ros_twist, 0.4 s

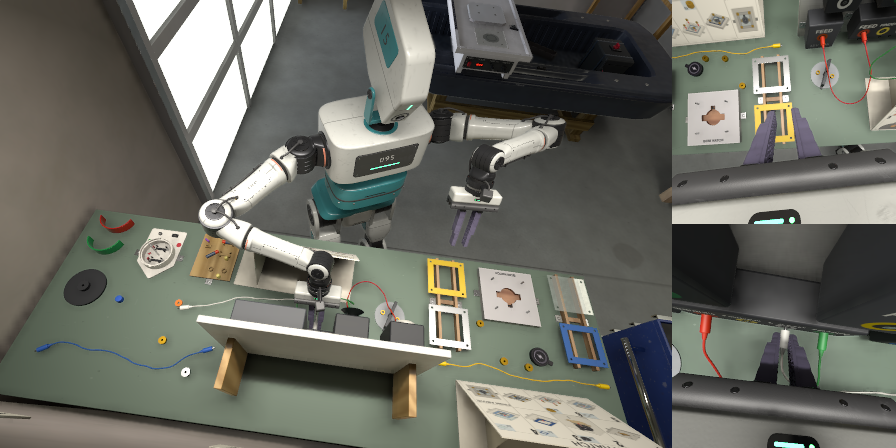R 474 -322 73, 32 -15 -94, -43 -90 0, 13. L 424 136 278, 40 -17 -90, -38 -92 1, 25. Base. Camera 738 -411 1112, -48 22 -85, 33 94 6

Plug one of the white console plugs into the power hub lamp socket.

right_twist: {linear: {x: 0.012, y: -0.005, z: 0.001}, angular: {x: 0.00, y: -0.02, z: 0.00}}
right_gripper: {position: 0.000}
left_twist: {linear: {x: 0.000, y: 0.000, z: 0.000}, angular: {x: 0.00, y: 0.00, z: 0.00}}
left_gripper: {position: 0.025}
cmd_vel: {linear: {x: 0.000, y: 0.000}, angular: {z: 0.000}}
